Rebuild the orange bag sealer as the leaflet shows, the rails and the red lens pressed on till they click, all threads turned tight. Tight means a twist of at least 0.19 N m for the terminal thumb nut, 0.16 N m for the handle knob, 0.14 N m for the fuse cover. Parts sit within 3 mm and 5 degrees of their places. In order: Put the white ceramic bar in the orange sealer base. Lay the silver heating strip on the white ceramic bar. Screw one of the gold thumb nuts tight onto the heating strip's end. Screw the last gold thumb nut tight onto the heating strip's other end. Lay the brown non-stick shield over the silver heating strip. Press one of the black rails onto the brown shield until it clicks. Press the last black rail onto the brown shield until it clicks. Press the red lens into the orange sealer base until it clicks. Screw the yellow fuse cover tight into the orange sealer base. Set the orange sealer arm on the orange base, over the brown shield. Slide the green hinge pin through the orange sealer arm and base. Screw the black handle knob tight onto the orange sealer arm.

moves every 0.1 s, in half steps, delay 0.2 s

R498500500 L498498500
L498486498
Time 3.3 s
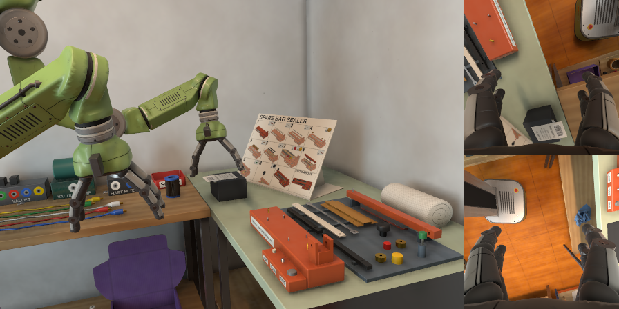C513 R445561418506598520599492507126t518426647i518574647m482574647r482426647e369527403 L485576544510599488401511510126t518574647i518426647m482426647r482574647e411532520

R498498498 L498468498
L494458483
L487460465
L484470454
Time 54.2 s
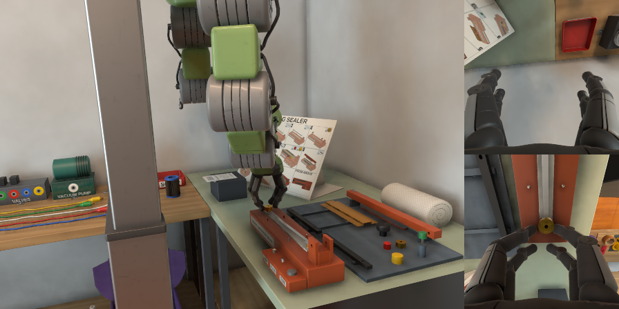C513 R521599529500600500404500473021t518485646i518522648m482516647r482484647e509540452 L465534660498597526401501486126t518574647i518426647m482426647r482574647e473506575

R507498426
R529500442
R533504480t502509498
R516498539
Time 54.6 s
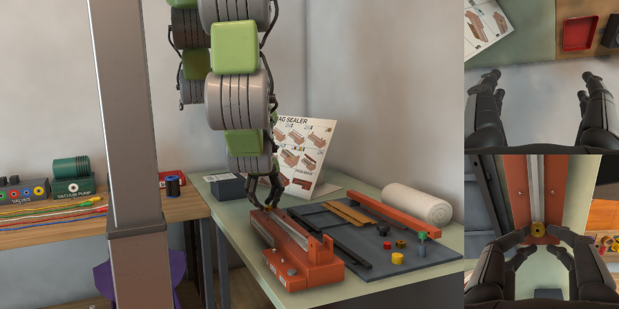C513 R519598524501600501404501472024t517476648i518516647m482516647r482484647e507541446 L465536662498597525401501486126t518574647i518426647m482426647r482574647e473506575

R490500571t500501500
R472496556i500496499
R466498512i500490497
R482500455i500497499
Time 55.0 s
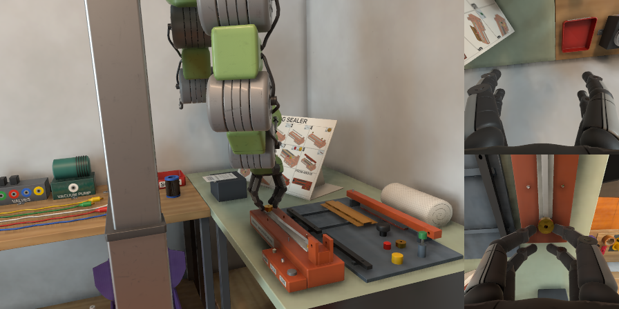C513 R521599529500600500404500473021t519485646i518521648m482516647r482484647e509540452 L465534660498597526401501486126t518574647i518426647m482426647r482574647e473506575

R507498424
R529500442
R533504480t502508498
R516498539
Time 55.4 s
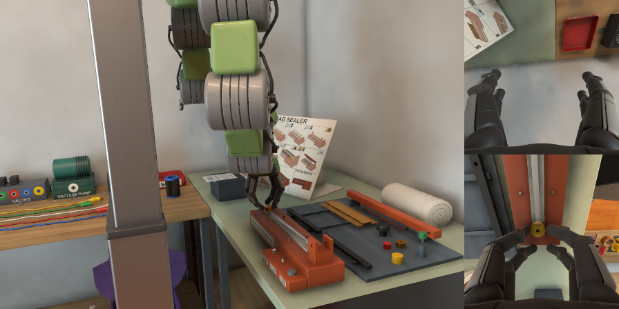C513 R519598524501600501404501472023t517477649i518516646m482516647r482484647e507542446 L465536662498597525401501486126t518574647i518426647m482426647r482574647e473506575

R490500571
R472496556
R464498513i500490498
R482500455i500496499
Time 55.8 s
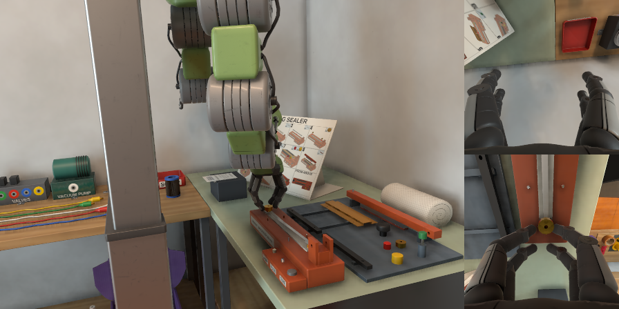C513 R521599529500600500404500473021t519484647i518521648m482516647r482484647e509540452 L465534660498597526401501486126t518574647i518426647m482426647r482574647e473506575

R507498424t500499500i500499500
R527500442
R517502470t501508498
R506498496
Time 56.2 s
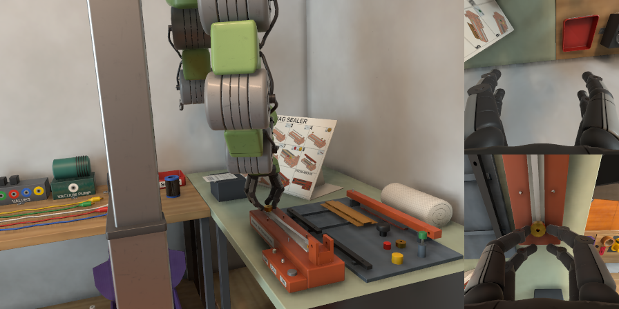C513 R520599522500600500404500472022t518478648i518515647m482516647r482484647e507542446 L465535662498597525401501486126t518574647i518426647m482426647r482574647e473506575

Rt500501500
hold
hold
hold
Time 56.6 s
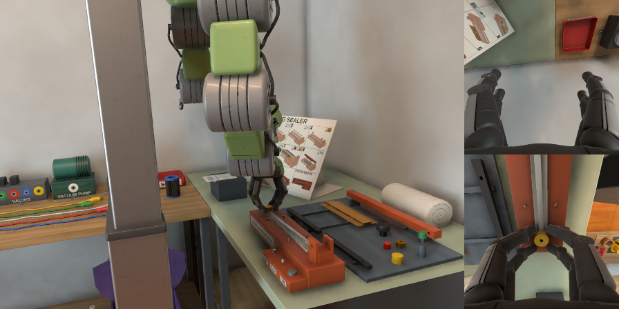C513 R522599520500600500404500473015t518485647i518516647m482516647r482484647e508542444 L465534661498597526401501486126t518574647i518426647m482426647r482574647e473506575

hold
R498498495500494500500t500499500i500501500m500501500r500499500
R496498499500486500500t500493500i500507500m500507500r500493500
R495500502500478500500
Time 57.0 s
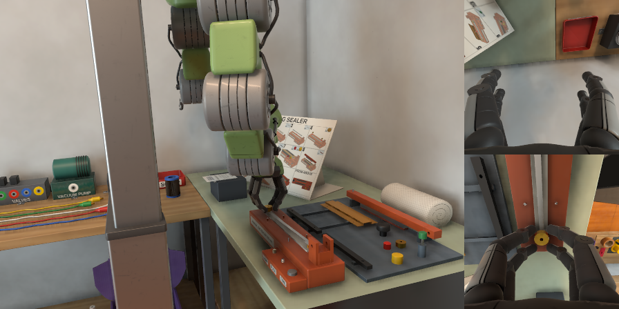C513 R521599521500600500404500472016t519484647i518516647m482516647r482484647e508542444 L465535661498597526401501486126t518574647i518426647m482426647r482574647e473506575

R494500504500472500500r500495500
R495500502500470500500
R494500500502468501500
R494498500502468501500
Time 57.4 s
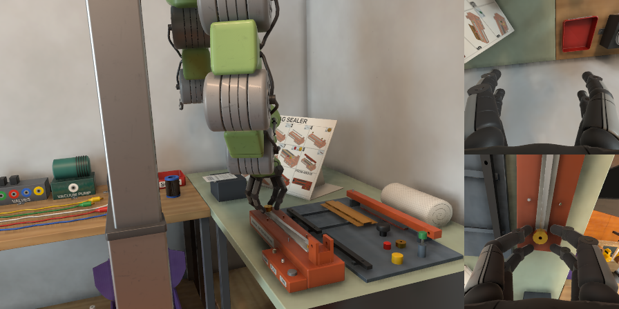C513 R521599521500600500410500456029t519478647i518522647m482522647r482478647e508541445 L465535661498597526401501486126t518574647i518426647m482426647r482574647e473506575

R494498500500468500500
R494500500500468500500
R493500502500468500500
R493500502500470500500
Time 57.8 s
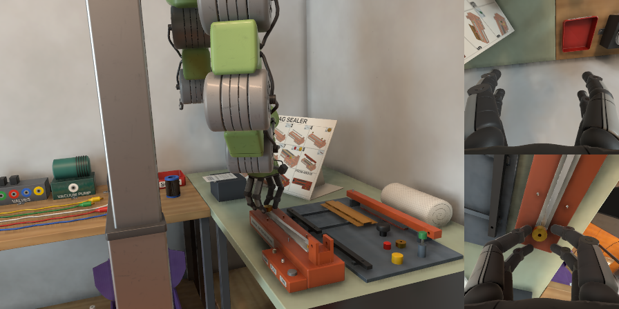C513 R519599522500600500424500435029t519477647i518523647m482523647r482477647e507541445 L465535661498597526401501486126t518574647i518426647m482426647r482574647e473506575

R495500502501472498500
R496498501502480501500
R497498497502488501500
R499500497500494500500
